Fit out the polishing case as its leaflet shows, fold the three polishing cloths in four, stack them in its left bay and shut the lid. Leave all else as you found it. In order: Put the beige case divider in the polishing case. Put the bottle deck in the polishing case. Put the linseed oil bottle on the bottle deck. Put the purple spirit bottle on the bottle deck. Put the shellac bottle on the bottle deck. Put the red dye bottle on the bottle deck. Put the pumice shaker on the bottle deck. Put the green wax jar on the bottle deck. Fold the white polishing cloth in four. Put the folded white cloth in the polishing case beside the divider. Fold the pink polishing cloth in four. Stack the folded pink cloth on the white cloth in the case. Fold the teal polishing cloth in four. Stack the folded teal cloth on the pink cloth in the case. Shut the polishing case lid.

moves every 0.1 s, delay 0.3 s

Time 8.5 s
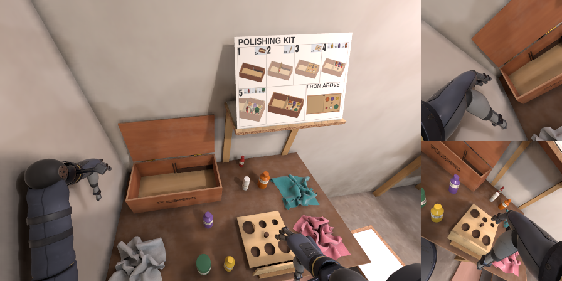C544 R561660286500600501483500599096t515488623i524605624m506606625r490540571l478538564e587601185 L405632336500600500516500401096t515512623i521394624m504394625r487393622l472396602e421629248 E490544

R501512498499501500500t500512501i500487500m500488500
R501517496t500512500i500489500m500488500
R501520496t500513500i500488500m500488500
R501522497t500513500i500488500m500488500
R502522498501501500500t500512500i500488500m500488500
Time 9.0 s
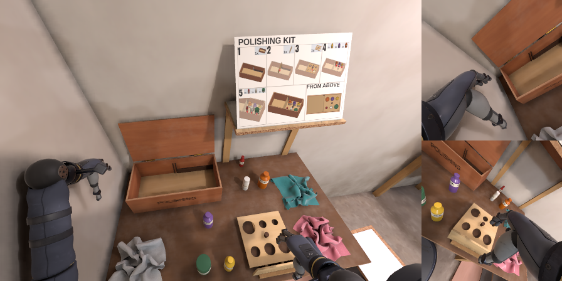C544 R562663285500600500484500599077t515500624i524590625m506594625r490540566l479539560e586602185 L405632336500600500516500401096t515512623i521394624m504394625r487393622l472396602e421629248 E490544

R502521498t500511500i500490500m501488500
R501521498t500510500i500495500m501489500
R500522499t500502500i500497500m500495500
R500521499t500503500m500497500
R500518499t500502499i500497499m500498499
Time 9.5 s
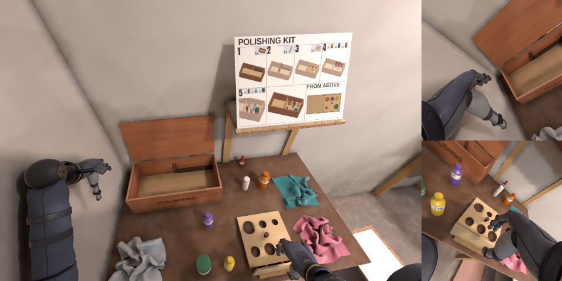C544 R562675284500600500485500599039t515519624i524571625m506574625r490540566l479539560e583603186 L405632336500600500516500401096t515512623i521394624m504394625r487393622l472396602e421629248 E490544

R500514499t501515497i499492499m500492498r500500498l500500498
R501510500t500503500i500499500m500498500r499500500l499500500
R501506500t501511498i499495499m500495499r500500498l500500499
R500503500t499494501i500504500m500504501r500500501l500500501
Ri500504501
